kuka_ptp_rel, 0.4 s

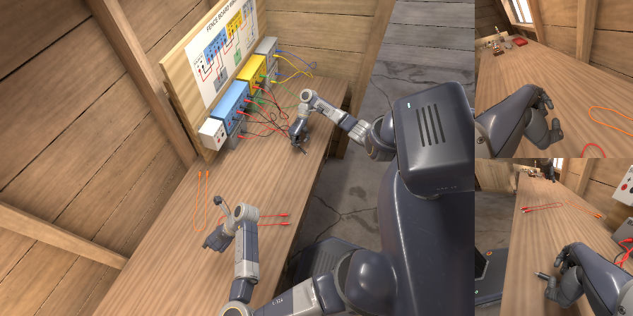R joints 70 49 -52 57 78 -108 -68, 388 -399 44, -37 24 -90, 55 83 0, 10, tips 17 29 106, 18 65 108, 6 43 74, -10 41 66, -21 39 60. L joints 36 74 -100 97 31 -95 146, 554 196 114, 42 -13 -90, -30 -95 0, 10, tips 18 -29 106, 17 -65 108, 7 -43 74, -10 -40 66, -21 -39 59. Torso joints 636. Base. Camera 201 355 1047, 37 -46 -81, -89 -44 -16

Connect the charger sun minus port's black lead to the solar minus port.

R: PTP_REL {A1 0.07, A2 -0.54, A3 -0.14, A4 0.15, A5 -0.33, A6 0.33, A7 -0.17}
L: GRIP(10.4)
